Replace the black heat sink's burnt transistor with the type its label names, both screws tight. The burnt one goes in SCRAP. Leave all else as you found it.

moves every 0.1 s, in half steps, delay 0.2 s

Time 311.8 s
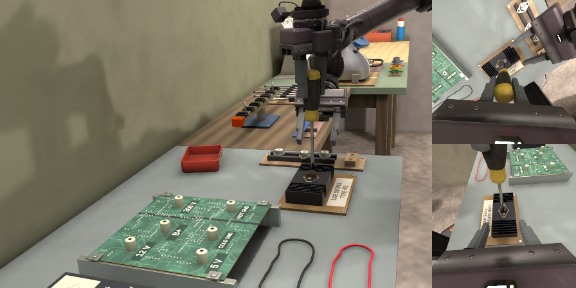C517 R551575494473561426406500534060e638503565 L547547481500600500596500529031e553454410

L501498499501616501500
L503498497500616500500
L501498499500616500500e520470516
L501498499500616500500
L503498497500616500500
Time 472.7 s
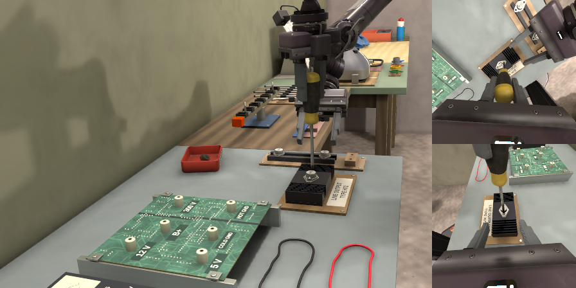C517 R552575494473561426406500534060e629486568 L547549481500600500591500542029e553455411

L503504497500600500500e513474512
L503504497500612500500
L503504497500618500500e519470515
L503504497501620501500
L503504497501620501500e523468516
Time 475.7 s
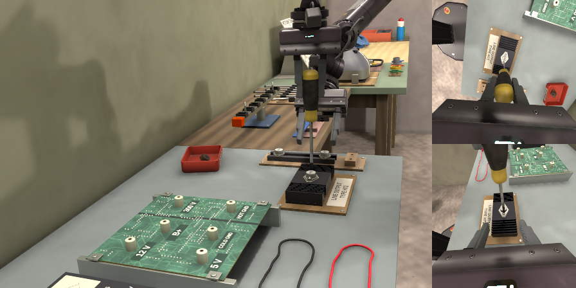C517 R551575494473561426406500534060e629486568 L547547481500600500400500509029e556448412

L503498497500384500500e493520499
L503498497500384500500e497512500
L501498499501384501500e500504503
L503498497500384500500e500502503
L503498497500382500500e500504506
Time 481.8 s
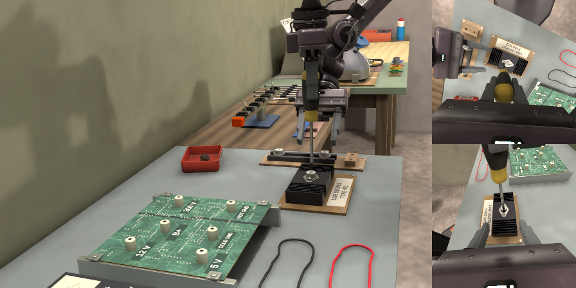C517 R552575494473561426406500534060e629486568 L547547481500600500501500400029e553454410

L503498497500382500500e503498506
L501498499500384500500e500504506
L501498499500384500500e500504506
L501500499500384500500e502500504
L501498496500396500500e502502504
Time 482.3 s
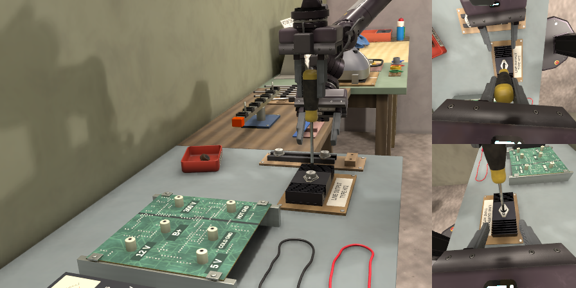C517 R551575494473561426406500534060e629486568 L547547481500600500595500468029e553454411

L501500496500414500500
L503506497500448500500
L501514499500488500500
L501510499500536500500
L503504497500574500500
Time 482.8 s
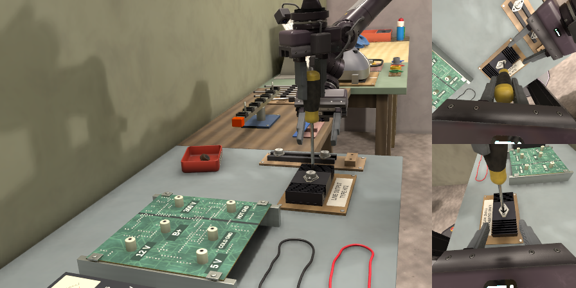C517 R551575494473561426406500534060e629486568 L547548481500600500591500541029e553456411

L503504497501598501500
L503504497500612500500
L503504497500618500500
L503504497500620500500e517468514
L501504496501620501500
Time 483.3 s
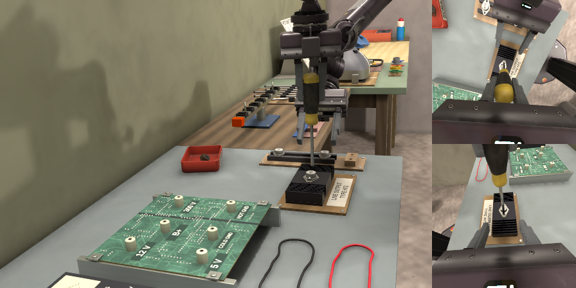C517 R552575494473561426406500534060e629486568 L547549481500600500596500473029e554452412

L503504497501620501500e523468516
L503504497501618501500
L503504497500618503500
L503504497501620501500
L500504497500620500500e507494510
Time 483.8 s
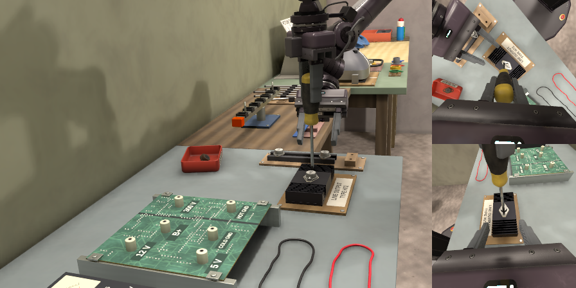C517 R552575494473561426406500534060e629486568 L547549481500600500507500400029e561441415

L500504497501620501500e500504506
L501504496501618501500e499504501
L501504496501618501500e499504501
L500504497501620501500e499504504
L500504497500620500500e499506504
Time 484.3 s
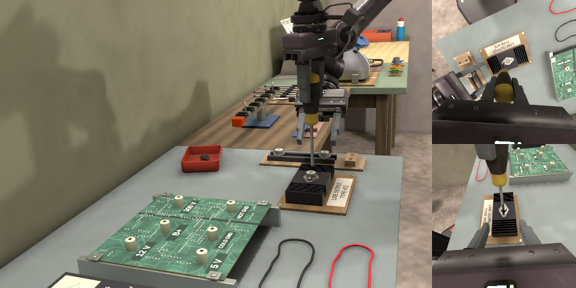C517 R552575494473561426406500534060e629486568 L547549481500600500419500441029e563440416

L500504497500618500500e497508503
L501504499501618501500e499504501
L501504499501618501500e496506502
L501504499500608500500e489516498
L500502497501590499500e490514496
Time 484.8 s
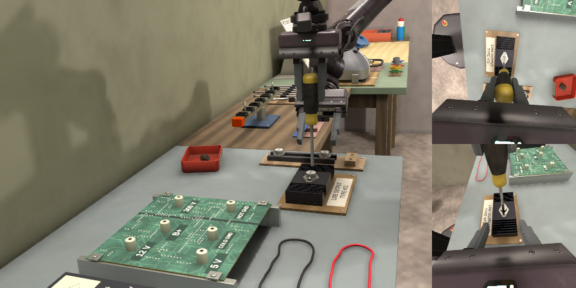C517 R552575494473561426406500534060e629486568 L547549481500600499412500547029e563440416

L500496497501554499500
L503488497501512501500
L503486497501466501500
L503492497500428500500
L503498497500404500500
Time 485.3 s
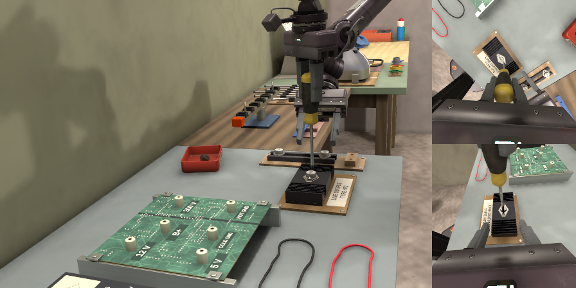C517 R551575494473561426406500534060e629486568 L546548481500600500453500588029e561441415

L500500497500390500500
L501498496500384500500
L503498497500384500500
L503498497500384500500e487528496
L503498497500384500500
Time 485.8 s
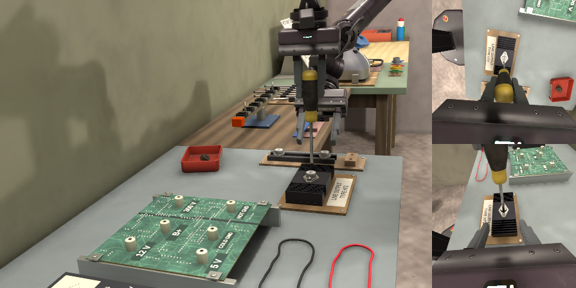C517 R551575494473561426406500534060e629486568 L546547481500600500402500520029e556448412

L503498497501384501500
L503500497500384500500e496514502
L501498499500384500500e503500508
L503496500500384500500e502502507
L504498498500382500500e500506506
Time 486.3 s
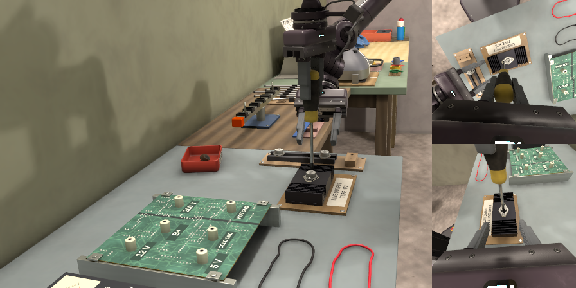C517 R551575494473561426406500534060e629486568 L547548481500600500439500421029e553454410

L503500497500382500500e502502504
L501498499500384500500e503496506
L501498499500384500500e503498506
L503498497500384500500e502502504
L503498497500382500500e502502504
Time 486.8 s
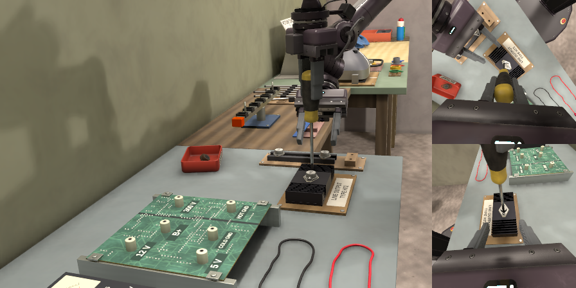C517 R551575494473561426406500534060e629486568 L547547481500600500545500411029e553454411

L500498497500382500500e500504506
L500500497500386500500e500504506
L503498497500396500500e502500504
L503500497500412500500e503498506
L503508497500448500500
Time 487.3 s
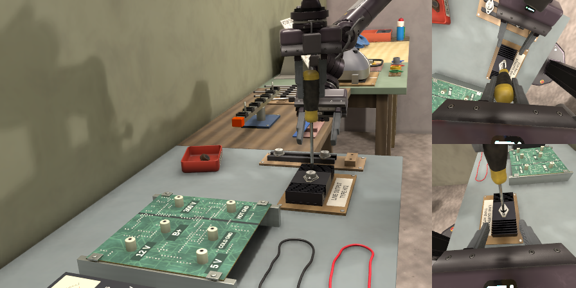C517 R551575494473561426406500534060e629486568 L547548481500600500600500501029e553454411

L501514499
hold
L501504496
hold
hold
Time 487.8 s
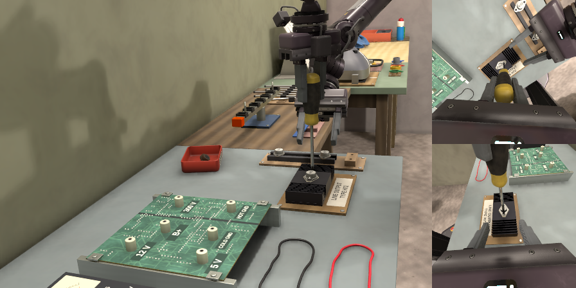C517 R552575494473561426406500534060e629486568 L547549481500600500591500542029e553455411

L503506497500532500500
L503506497500568500500
L503506497500594500500e513476512
L503506497500610500500
L503506497500618500500
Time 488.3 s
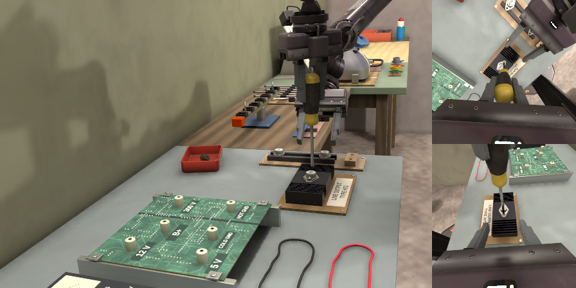C517 R552575494473561426406500534060e629486568 L547549481500600500598500518029e554453411

L503506497501620501500e520470516
L501506496501618501500
L503506497501618501500
L503506497500620503500
L503506497501620501500e515488514
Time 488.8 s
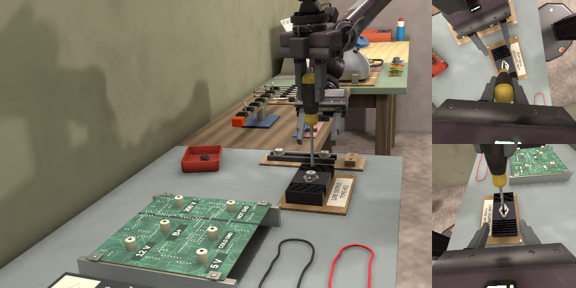C517 R552575494473561426406500534060e629486568 L547549481501600500554500416029e560442415

L501506496500618500500e503500506
L501506496501618501500e500504506
L501506496501620501500e500504503
L500506497501620501500e499506504
L500506497501618501500e499506504
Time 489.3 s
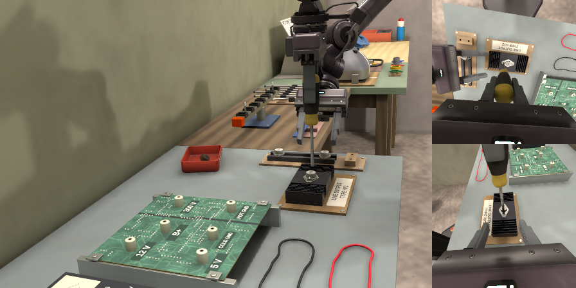C517 R552575494473561426406500534060e629486568 L547549481500600500457500410029e562440416

L500506497500620500500e499504504
L500506497501622501500e499504504
L500506497501622501500e499504501
L501506499501622501500e499506501
L501506499501622501500e497506503
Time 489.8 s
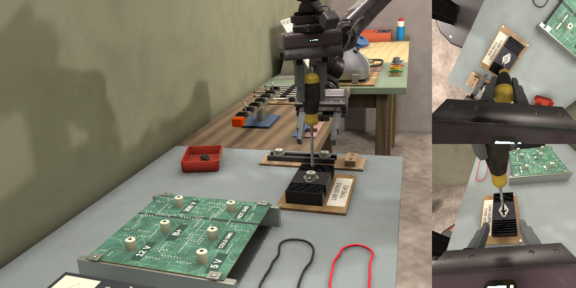C517 R552575494473561426406500534060e629486568 L547549481500600500400500510029e563440417

L501506499500624500500e497506503
L501506499500622500500e503500506
L503506497503606500500e503500506
L503506497501588501500
L503506497501556501500
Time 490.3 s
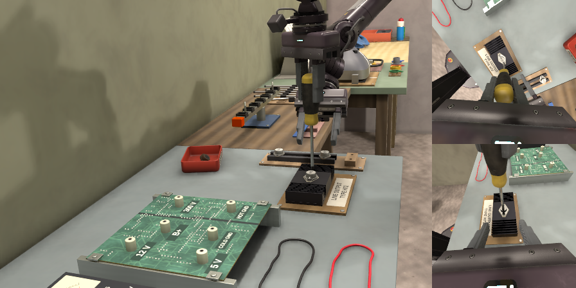C517 R551575494473561426406500534060e628486568 L546549481500600499461501592029e563439417

hold
hold
L503502497500506500500
L503494497500500500500
L503480497
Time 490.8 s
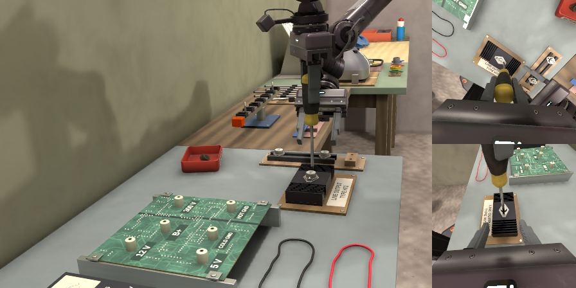C517 R552575494473561426406500534060e629486568 L546549481500600500487500599029e564438417

L501462499501498499500
L499448501506486500500
L496446504511472497500
L489470509517458494500
L483496512521446489500
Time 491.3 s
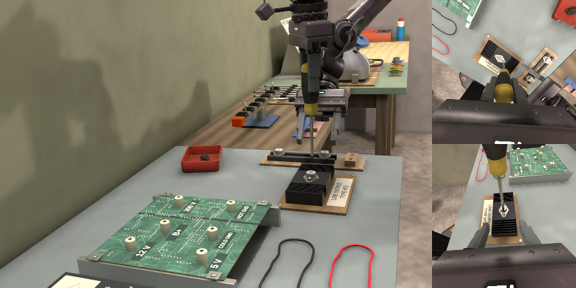C517 R552575494473561426406500534060e629486568 L546542482500600502482498598029e565435414

L483506515524440487500
R501498501500500500488 L483506515524440484500
R503490511503500503500 L486504515523440481500
R502478524506502505500 L486502515523442478500
R500462541509506508500 L485504513520444475500
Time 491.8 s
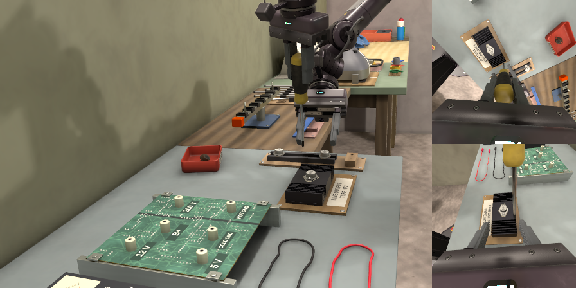C517 R551575495473561426406500534060e630485569 L541540486506597525432486572029e554444398

R496444557513510512500 L483504515520444472500
R486424561518512519500 L483502515520444470500
R476410554520514522500 L485502513520446467500
R463402528525514520500 L485502513519448465500
R451402503525514520500 L482502513519450463500
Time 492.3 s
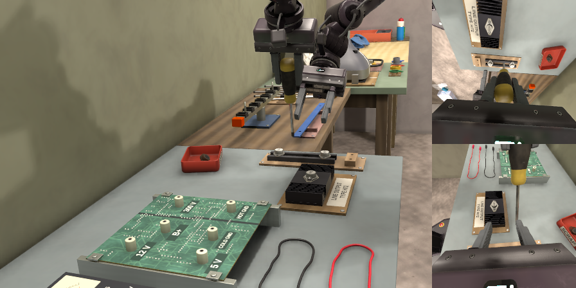C517 R550563508461565435409486540048e642480570 L537541490510589545404496528029e548455388

R450416483522512518500 L482504513519452460500
R457436473517510514500 L482504513518452457500
R469456471510508510500 L485502513517454456500
R482472478506504505500 L485500513516458454500
R494486489 L486500512516464454500
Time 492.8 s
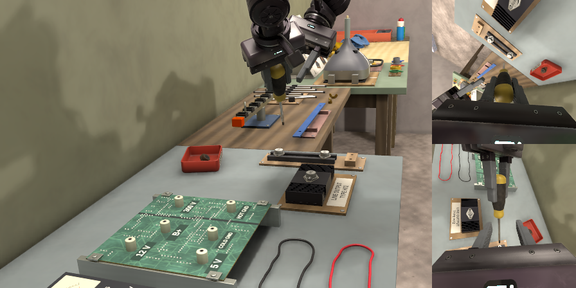C517 R538539509443568455419462545048e645477570 L532542495514574566407533482029e546472379

R498496496501500501500 L488500510513468460500
L492500506509478470500
R503498497 L496498502507486481500
L500498500
L503498500501498499500
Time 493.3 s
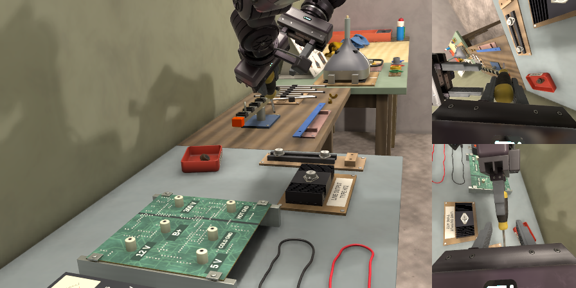C517 R535536506440568458421459545048e642477570 L527543498517559579438569462029e547486374

hold
hold
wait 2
R501500496
R501500493
hold
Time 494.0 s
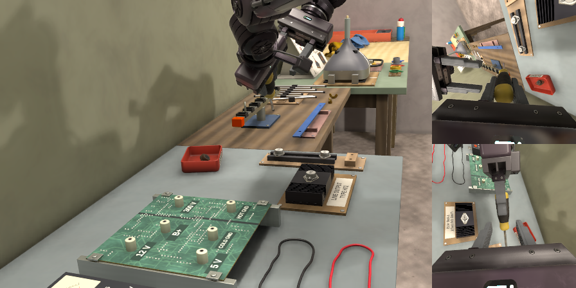C517 R535536506440568458421459545048e643477570 L527543499516558580441570461029e547487374

hold
hold
R491510492
R481522485
R475530480e453500497 L500498497
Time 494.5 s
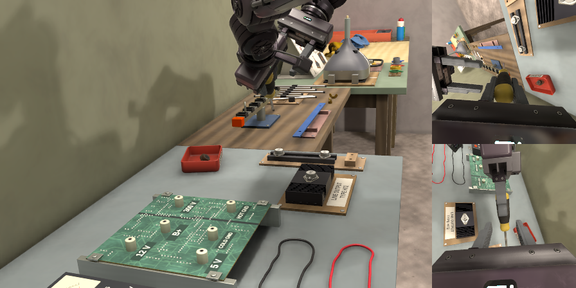C517 R534536505440568458421458545048e642477570 L527543499516558580440570461029e547487374

R472532477
R477526478
R485522483
R493508493
R501502496
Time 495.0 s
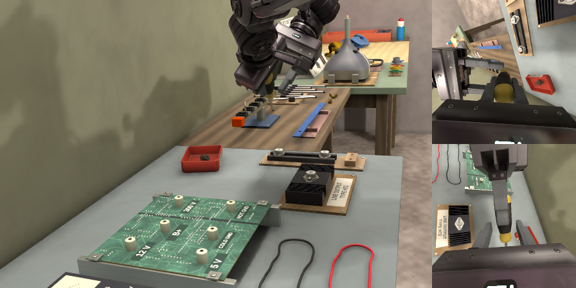C517 R527545500440568458421459545048e630478569 L527543499516558580441570461029e547487374

hold
R503498497500500500460
R500498497500500500460
R500498497500500500460
hold
R503498500500500500462
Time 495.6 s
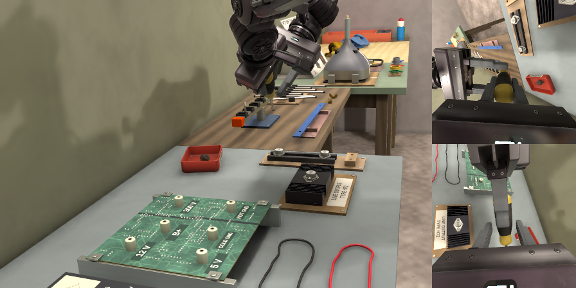C517 R527546500440568458421459545046e630478569 L527543499516558580440570461029e547487374

hold
hold
R503498497
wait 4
L501498496500500500519
hold
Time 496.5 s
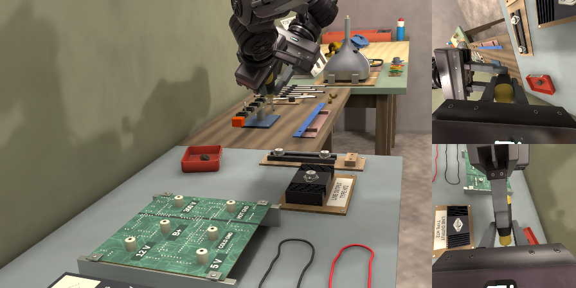C517 R527545500440568458421459546032e630478569 L527543499516558580441570461029e547487374

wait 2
L501498499
hold
L503494491
L499486480
L495472462
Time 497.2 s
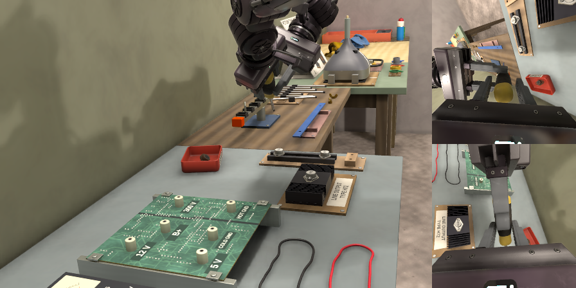C517 R527546500440568458421459545032e630478569 L527543498516558580441570461048e547486374

L491458442
L479456426501498501532
L463462416503492500500
L454476418501486499500
L451488429500484500500
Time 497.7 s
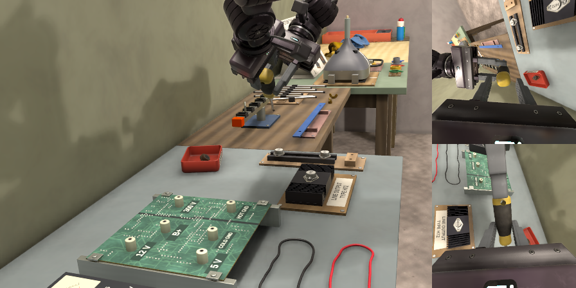C517 R527545500440568457421459545032e630478569 L524535487515558580441570461048e549482363

L459496447500488500500
L471498464500492500500
L484500479500494500500
hold
hold
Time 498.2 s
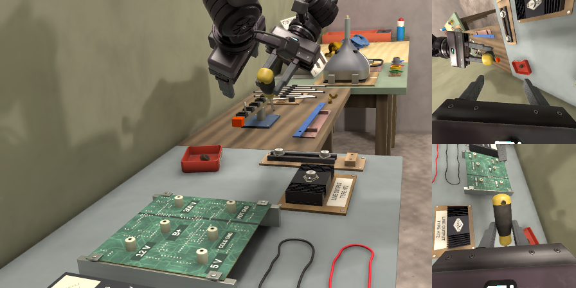C517 R527545500440568458421459545032e630478569 L512532469505557582446571454080e554481350

hold
hold
hold
L503498500
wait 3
B503501503
B511505514
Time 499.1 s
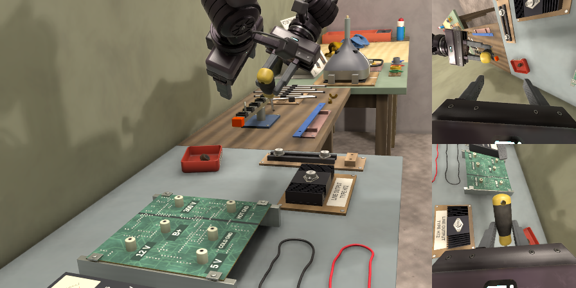C517 R527545500440568458421459545032e630478569 L511532469505557582447571454080e554481351

B521510528
L493502493 B530514540
B537517548
B540519552
B539519551
